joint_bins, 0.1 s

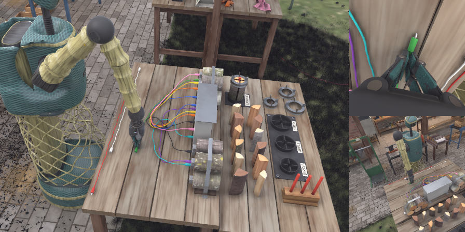R joints 141 15 -10 128 -24 -12 101, 544 -361 17, 0 0 -100, -100 8 0, 5. Torso joints 635. Base. Camera 710 -1628 1405, 2 74 -68, 100 2 5

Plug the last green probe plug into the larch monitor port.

130 128 128 128 128 127 127 0 128 128 128 128
